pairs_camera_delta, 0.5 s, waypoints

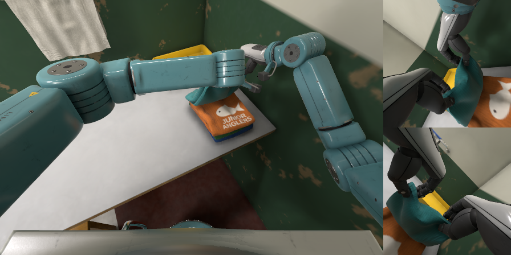R 170 -198 595, -12 33 94, -49 -84 24, 3, tips 18 40 123, 23 57 125, 5 57 125. L 75 -151 564, -11 33 94, -7 94 -34, 3, tips 16 -40 122, 21 -59 125, 4 -58 124. Base. Head 0 56. Camera 594, 0 -56 -83

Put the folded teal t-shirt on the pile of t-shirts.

R: position x=+13 y=+45 z=+15 rotation rx=-3.4 ry=+1.1 rz=-1.2 grip=-3 thumb thumb_x=+0 thumb_y=+24 thumb_z=-11 index index_x=-3 index_y=-18 index_z=-8 middle middle_x=+0 middle_y=-8 middle_z=-4 | L: position x=+14 y=+45 z=+15 rotation rx=-3.1 ry=+1.3 rz=-0.9 grip=-3 thumb thumb_x=+2 thumb_y=-21 thumb_z=-9 index index_x=-1 index_y=+16 index_z=-6 middle middle_x=+0 middle_y=+7 middle_z=-3 | base forward=+0 left=+0 turn_left=+0.0 | head pan=+0.0 tilt=-0.1
